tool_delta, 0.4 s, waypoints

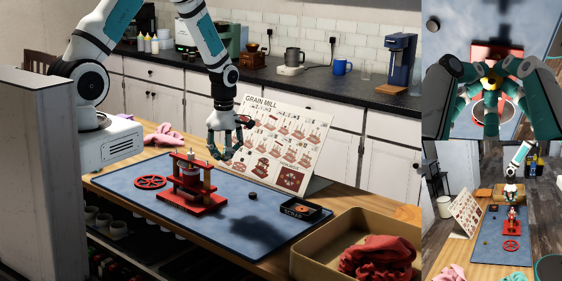R 40 602 1551, 0 100 0, -100 0 1, 20, tips 0 -18 146, 18 -6 146, 11 14 146, -11 14 146, -17 -6 146. Base. Camera 804, 0 34 94, 100 0 0

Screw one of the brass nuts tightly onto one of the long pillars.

R479550483499500431485t500515492i476508485m487481486r516482486l524505485
